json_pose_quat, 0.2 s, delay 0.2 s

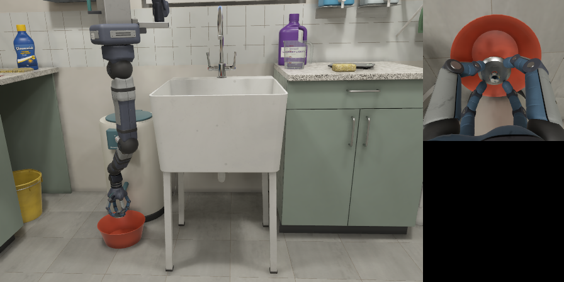R -22 191 183, 0 0 -100, -11 99 0, 49, tips 0 -31 146, 37 -2 147, 3 34 146, -32 1 146. Base. Camera -465 -1501 1097, 50 81 -30, 85 -53 -2
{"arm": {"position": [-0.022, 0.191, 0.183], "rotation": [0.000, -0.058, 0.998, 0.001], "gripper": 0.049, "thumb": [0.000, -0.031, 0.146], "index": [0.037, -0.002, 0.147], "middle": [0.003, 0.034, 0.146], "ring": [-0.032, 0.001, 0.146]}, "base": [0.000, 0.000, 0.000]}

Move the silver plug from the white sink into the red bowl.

{"arm": {"position": [-0.022, 0.190, 0.146], "gripper": 0.035, "thumb": [0.000, -0.011, 0.137], "index": [0.001, 0.000, 0.131], "middle": [0.000, 0.002, 0.131], "ring": [-0.002, 0.000, 0.131]}}
